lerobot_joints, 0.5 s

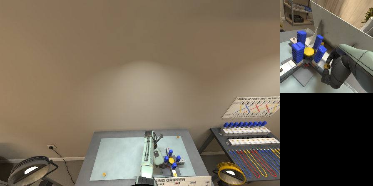R joints 5 15 68 -24 -114 155, 461 -139 110, 5 -16 -98, -94 -34 0, 9, tips 20 36 130, 25 73 130, 8 54 89, -13 49 80. Torso joints 835. Base. Camera 117 6 1071, 80 5 -60, 7 -100 0
{"j1.pos": 5.0, "j2.pos": 15.4, "j3.pos": 68.1, "j4.pos": -24.5, "j5.pos": -113.6, "j6.pos": 154.7, "grip.pos": 7, "thumb_x.pos": 19.9, "thumb_y.pos": 35.9, "thumb_z.pos": 130.0, "index_x.pos": 24.6, "index_y.pos": 73.2, "index_z.pos": 130.5, "middle_x.pos": 8.3, "middle_y.pos": 53.8, "middle_z.pos": 89.1, "ring_x.pos": -13.4, "ring_y.pos": 48.8, "ring_z.pos": 79.6, "t1.pos": 835.4, "forward.pos": 0.0, "left.pos": 0.0, "turn_left.pos": 0.0}

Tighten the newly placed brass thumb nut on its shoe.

{"j1.pos": 5.1, "j2.pos": 15.4, "j3.pos": 68.3, "j4.pos": -24.4, "j5.pos": -113.6, "j6.pos": 154.6, "grip.pos": 11, "thumb_x.pos": 13.3, "thumb_y.pos": 33.8, "thumb_z.pos": 129.1, "index_x.pos": 31.9, "index_y.pos": 76.7, "index_z.pos": 130.4, "middle_x.pos": 8.2, "middle_y.pos": 53.8, "middle_z.pos": 89.2, "ring_x.pos": -13.4, "ring_y.pos": 48.8, "ring_z.pos": 78.8, "t1.pos": 835.4, "forward.pos": 0.1, "left.pos": 0.0, "turn_left.pos": 0.0}
